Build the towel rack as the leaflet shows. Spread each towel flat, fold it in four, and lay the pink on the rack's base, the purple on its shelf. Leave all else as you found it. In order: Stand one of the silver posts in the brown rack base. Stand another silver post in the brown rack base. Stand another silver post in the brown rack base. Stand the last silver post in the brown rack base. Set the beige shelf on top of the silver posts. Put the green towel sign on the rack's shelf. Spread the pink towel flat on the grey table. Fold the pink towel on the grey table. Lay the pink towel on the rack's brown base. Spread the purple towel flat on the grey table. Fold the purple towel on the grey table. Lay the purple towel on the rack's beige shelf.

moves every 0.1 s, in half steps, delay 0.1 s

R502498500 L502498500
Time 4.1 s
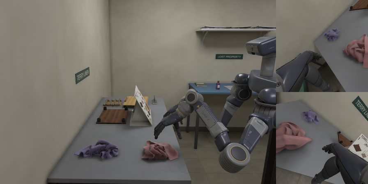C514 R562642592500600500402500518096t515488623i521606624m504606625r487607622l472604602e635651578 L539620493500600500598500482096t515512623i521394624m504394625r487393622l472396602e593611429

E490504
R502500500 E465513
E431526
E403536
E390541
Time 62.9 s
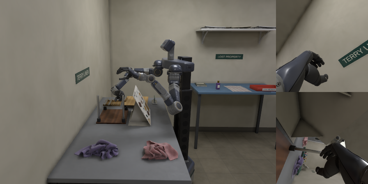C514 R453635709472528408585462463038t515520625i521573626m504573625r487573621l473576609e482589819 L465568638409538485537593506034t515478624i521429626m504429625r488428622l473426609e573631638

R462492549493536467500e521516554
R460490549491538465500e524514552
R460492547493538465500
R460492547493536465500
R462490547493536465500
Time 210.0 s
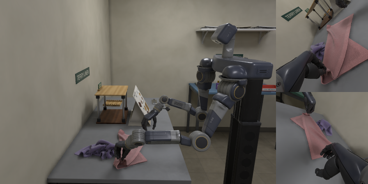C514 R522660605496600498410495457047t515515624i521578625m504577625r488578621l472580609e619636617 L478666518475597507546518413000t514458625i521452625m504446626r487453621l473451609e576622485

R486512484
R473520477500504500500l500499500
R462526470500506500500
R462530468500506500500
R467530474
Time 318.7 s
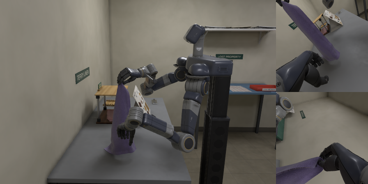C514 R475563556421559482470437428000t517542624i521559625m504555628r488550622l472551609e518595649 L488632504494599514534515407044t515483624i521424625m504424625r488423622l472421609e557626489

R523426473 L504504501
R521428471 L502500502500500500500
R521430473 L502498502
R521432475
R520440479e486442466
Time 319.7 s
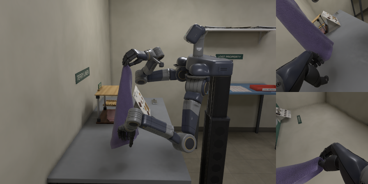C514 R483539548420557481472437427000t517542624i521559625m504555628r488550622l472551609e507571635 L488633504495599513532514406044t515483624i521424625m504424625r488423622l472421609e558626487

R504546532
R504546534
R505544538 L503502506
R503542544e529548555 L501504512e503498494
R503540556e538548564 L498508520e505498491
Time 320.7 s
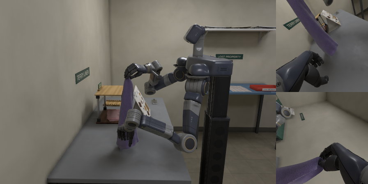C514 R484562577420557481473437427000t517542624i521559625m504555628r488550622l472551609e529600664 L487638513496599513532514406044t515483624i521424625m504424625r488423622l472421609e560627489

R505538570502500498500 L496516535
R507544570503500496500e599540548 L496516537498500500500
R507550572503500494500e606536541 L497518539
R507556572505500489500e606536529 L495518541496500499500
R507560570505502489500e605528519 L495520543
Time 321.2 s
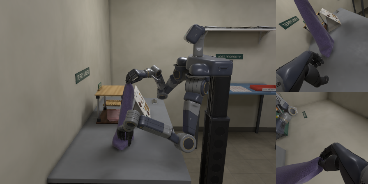C514 R485574594422560482470439426000t517542624i521559625m504555628r488550622l472551609e552610675 L485642522496599512532513406044t515483624i521424625m504424625r488423622l472421609e560629492

R507560570505502489500e604520511 L495520543496500500500
R507560572507502489500e597516504 L495520541496500499500
R507560572507502489500e586512497 L495518541
R507562572505502489500 L493520543498500500500
R507562572507502489500 L493520543496500500500
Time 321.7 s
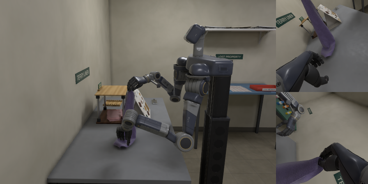C514 R487593616429569487463447424000t517542624i521559625m504555628r488550622l472551609e585617675 L483649535497600508532508406044t515483624i521424625m504424625r488423622l472421609e559630496

R506558568507500489500 L495518541496500499500
R508552562505500489500 L496518537
R506540546505502491500 L497514527498500500500
R503526528 L500508516
R504512514502500498500 L501502508
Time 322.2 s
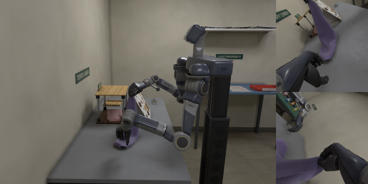C514 R488606631434574490458453422000t517542624i521559625m504555628r488550622l472551609e595618672 L481653544498600505532505405044t515483624i521424625m504424625r488423622l472421609e557630498

hold
hold
hold
hold
hold
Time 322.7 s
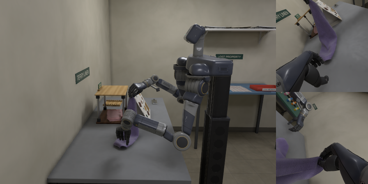C514 R488606632435575490458453422000t517542624i521559625m504555628r488550622l472551609e596618672 L482653544498600505532505405044t515483624i521424625m504424625r488423622l472421609e557630498

R502496498 L501498496
hold
R502498498
hold
hold
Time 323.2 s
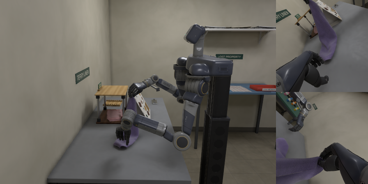C514 R488606631435575490458453422000t517542624i521559625m504555628r488550622l472551609e595618672 L481653544498600505532505405044t515483624i521424625m504424625r488423622l472421609e557630498

hold
hold
hold
hold
hold
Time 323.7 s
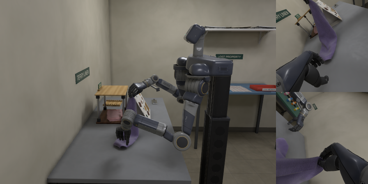C514 R488606631435575490458453422000t517542624i521559625m504555628r488550622l472551609e595618672 L481653544498600505532505405044t515483624i521424625m504424625r488423622l472421609e557630498

hold
hold
hold
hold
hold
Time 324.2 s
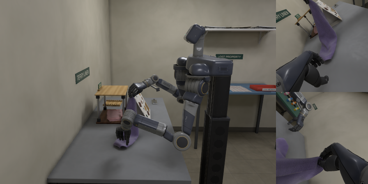C514 R488606631435575490458453422000t517542624i521559625m504555628r488550622l472551609e595618672 L481653544498600505532505405044t515483624i521424625m504424625r488423622l472421609e557630498

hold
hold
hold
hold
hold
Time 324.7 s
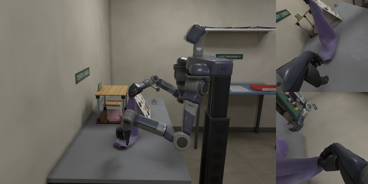C514 R488606631435575490458453422000t517542624i521559625m504555628r488550622l472551609e595618672 L481653544498600505532505405044t515483624i521424625m504424625r488423622l472421609e557630498

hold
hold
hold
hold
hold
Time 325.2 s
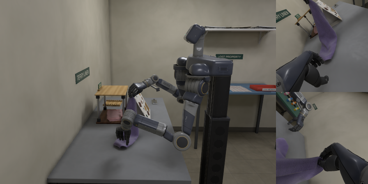C514 R488606631435575490458453422000t517542624i521559625m504555628r488550622l472551609e595618672 L481653544498600505532505405044t515483624i521424625m504424625r488423622l472421609e557630498

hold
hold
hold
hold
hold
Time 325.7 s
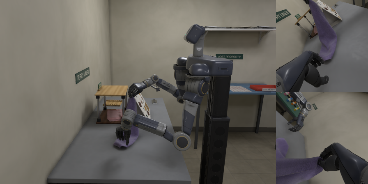C514 R488606631435575490458453422000t517542624i521559625m504555628r488550622l472551609e595618672 L481653544498600505532505405044t515483624i521424625m504424625r488423622l472421609e557630498

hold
R504494501 L500500502
R506490503 L499500506
R509482507 L498498512
R509476511 L496498517
R510472513 L494500519
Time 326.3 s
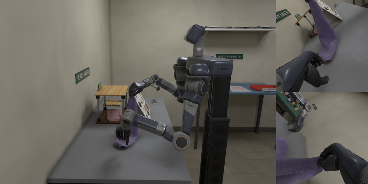C514 R489604632435575490458453422000t517542624i521559625m504555628r488550622l472551609e595617673 L481653545498600505532505405044t515483624i521424625m504424625r488423622l472421609e556630498

R512470513e501480522 L494500519
R512470513 L495498521
R512470513 L494498519
R512470513 L494498519
R511470511 L494500519
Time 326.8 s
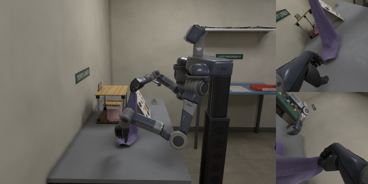C514 R492595637435575490458453422000t517542624i521559625m504555628r488550622l472551609e595611679 L478653552498600505532505405044t515483624i521424625m504424625r488423622l472421609e552629499

R511472511e491494509 L494500519
R509474511e484504500 L496498517
R507480509e483508496 L498498512
R506486503e487506496 L499500508
Re492504499 L500500502
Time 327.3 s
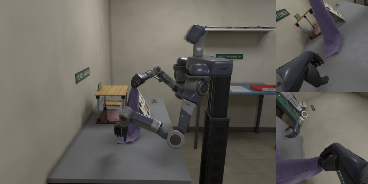C514 R494589640435575490458453422000t517542624i521559625m504555628r488550622l472551609e593611680 L477653556498600505532505405044t515483624i521424625m504424625r488423622l472421609e550628500

R502498500
R502498500
hold
hold
hold
hold
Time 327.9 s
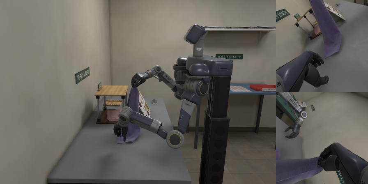C514 R494588640435575490458453422000t517542624i521559625m504555628r488550622l472551609e592612679 L477653557498600505532505405044t515483624i521424625m504424625r488423622l472421609e550628500

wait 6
L499502510500504500500t500502500i500498500m500498500r500498500l500498500
L497508525500510500500
L493516539500516500500i500498500
L488520552498520500500
L487522560498522500500
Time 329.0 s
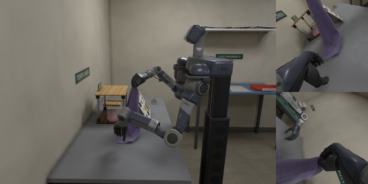C514 R494588640435575490458453422000t517542624i521559625m504555628r488550622l472551609e592612679 L476655562499600505525505403047t515484624i521422625m504422625r488422622l472419609e546626501

L490522562500522500500
L489524560500522500500
L489524560500524502500
L487522560500524502500
L487522560500522500500
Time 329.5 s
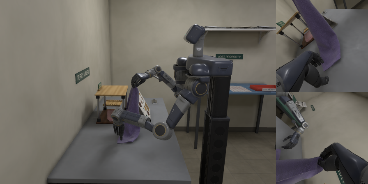C514 R494589640435575490458453422000t517542624i521559625m504555628r488550622l472551609e592612679 L472662579500600504503504400048t515484624i521422625m504422625r488422622l472419609e532620509

L489522556502520500500
L492524547502518502500
L496526531500512502500
L500528514500506500500
L500526504
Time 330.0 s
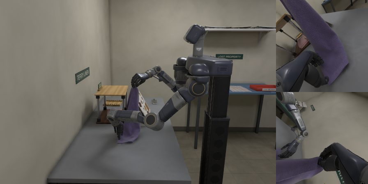C514 R494589640435575490458453422000t517542624i521559625m504555628r488550622l472551609e592612679 L469670593501600503485503401048t515484624i521422625m504422625r488422622l472419609e523612522

L502522500
L502514498
L502508498
hold
hold
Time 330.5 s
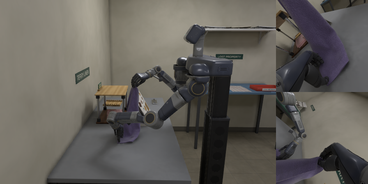C514 R494588640434575490458453422000t517542624i521559625m504555628r488550622l472551609e592612679 L468674594501600504484504401048t515485624i521422625m504422625r488422622l472419609e523611525

hold
Lt500495500i500505500m500504500r500505500l500505500
L503506496
Lt500495500i500505500m500504500r500505500l500505500
Lt500495500i500505500m500504500r500505500l500505500
L504506498500502500500i500505500m500504500r500505500l500505500
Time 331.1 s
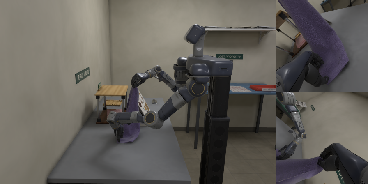C514 R494588640435575490458453422000t517542624i521559625m504555628r488550622l472551609e592612679 L468675594501600504484504401041t515482624i521427625m504425625r488426622l472424609e523611525

Lt500496500i500505500m500504501r500505500l500505500
Lt500496500i500505500m500504501r500505500l500505500
Lt500495500i500505500m500504500r500505500l500505500
Lt500495500i500505500m500505500r500505500l501505500
Lt500495500i500505500m500504500r500505500l501505500
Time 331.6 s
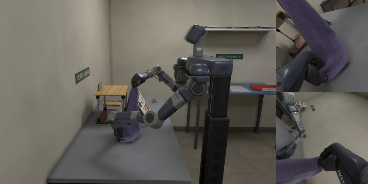C514 R494589640435575490458453422000t517542624i521559625m504555628r488550622l472551609e592612679 L468675594500600504483504401028t515477624i521435625m504432625r488435622l472433609e523611525

Lt500495500i500505500m500504501r500505500l500505500
Lt500495500i500506500m500504501r500505500l500505500
Lt500494500i500506500m500504501r500505500l500505500
Lt501494500i500506500m500505500r500505500l500505500
Lt501494500i500507500m500505500r500505500l500505500
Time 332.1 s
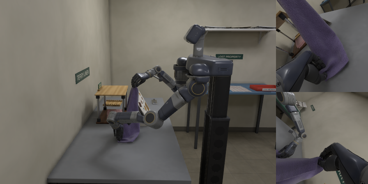C514 R494588640435575490458453422000t517542624i521559625m504555628r488550622l472551609e592612679 L468674594500600504483504401016t514471625i521442626m504439625r488443622l472441609e523611525

Lt500494500i500507499m500505500r500506500l500505500
Lt500494500i500508498m500505500r500506500l500505500
Lt500493499m500505500r500506500l500505500
Lt500497499m500504500l500504500
Li499503499m500505500
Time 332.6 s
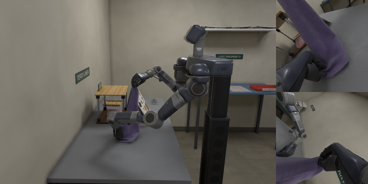C514 R494588640435575490458453422000t517542624i521559625m504555628r488550622l472551609e592612679 L468674594500600504483504401005t515467625i522448626m504445625r487451622l472449609e523611525

Lt500493498i499504498m500501499
Lt501485496i499507497m500502498
Lt502478493i499511496m500503498
Lt502477492i498513495m500505498
hold
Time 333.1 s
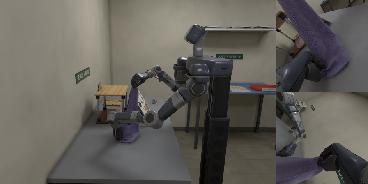C514 R494588640435575490458453422000t517542624i521559625m504555628r488550622l472551609e592612679 L468674594500600504483504401003t515465625i522449626m504446625r487453622l472451609e523611525

Lm501505498
hold
hold
hold
hold
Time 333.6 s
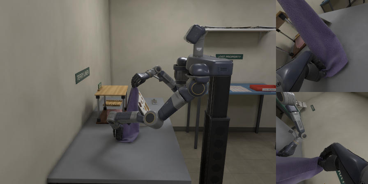C514 R494588640435575490458453422000t517542624i521559625m504555628r488550622l472551609e592612679 L468674594501600504483504401002t514465625i520449626m504446625r487453622l472451609e523611525

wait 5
Re495506495 L503496492
R501500496 L504486487
R503502490e489514489 L506470481
R504502487e486518486 L507452479
R502502488 L509442475
